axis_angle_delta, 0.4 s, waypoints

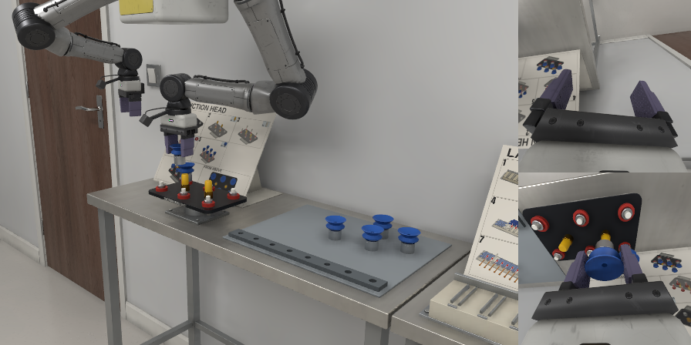R 33 54 175, 0 0 -100, -36 93 0, 49. L 24 475 231, 0 0 -100, 0 100 0, 94. Base. Camera -477 -1253 489, 49 83 -26, 86 -50 1

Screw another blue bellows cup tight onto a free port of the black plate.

right position: -4.2 3.7 -2.6; rotation: 0.00 0.00 1.00 23.3; gripper: 3.9
left position: 0.0 0.0 0.0; rotation: -0.88 -0.48 -0.01 0.1
base: 0.0 0.0 0.0
